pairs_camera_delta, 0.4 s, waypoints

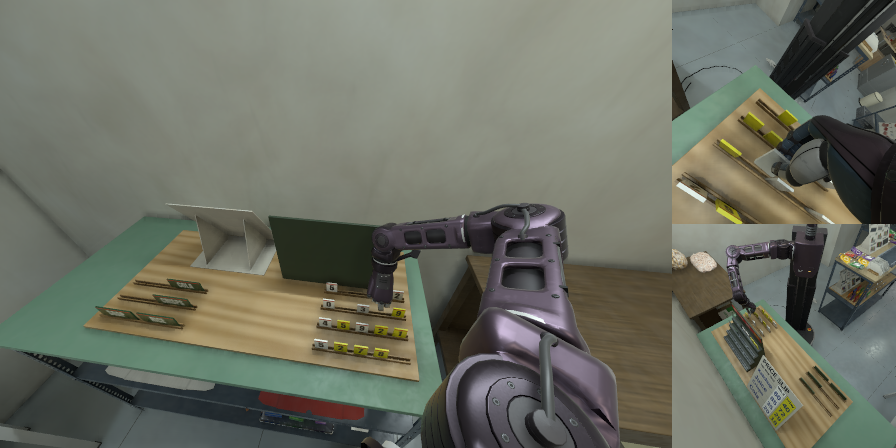R 132 214 637, 4 58 81, -17 80 -57, 0, tips 13 34 104, 20 46 105, 6 46 105, -8 35 48, -18 35 43. Base. Camera 683, 0 -78 -63

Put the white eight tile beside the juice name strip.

position x=-15 y=-29 z=-28 rotation rx=-0.5 ry=+19.3 rz=+14.3 grip=-1 thumb thumb_x=+1 thumb_y=+8 thumb_z=-3 index index_x=-1 index_y=-4 index_z=-2 middle middle_x=+0 middle_y=-4 middle_z=-2 ring ring_x=+0 ring_y=+0 ring_z=+0 little little_x=+0 little_y=+0 little_z=+0 | base forward=+0 left=+0 turn_left=+0.0
